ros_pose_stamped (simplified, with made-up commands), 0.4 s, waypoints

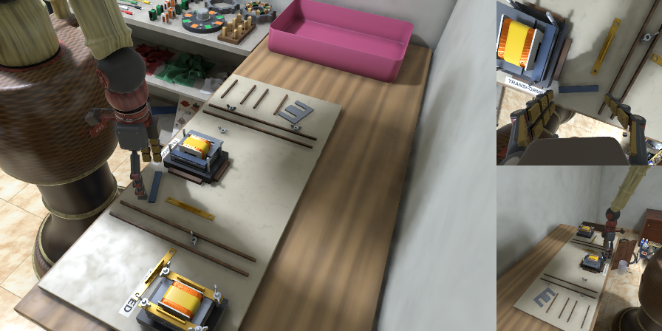R 452 -115 57, 1 0 -100, 42 -91 0, 106. Base. Camera 875 -547 692, -26 64 -72, 91 41 4
pose: {position: {x: 0.4519, y: -0.1149, z: 0.0570}, orientation: {x: -0.977, y: -0.212, z: -0.004, w: 0.000}}
gripper: {position: 0.1056}
base: {forward: 0.0000, left: 0.0000, turn_left: 0.000}

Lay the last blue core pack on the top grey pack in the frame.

pose: {position: {x: 0.4528, y: -0.1132, z: 0.0311}, orientation: {x: -0.977, y: -0.212, z: -0.004, w: 0.001}}
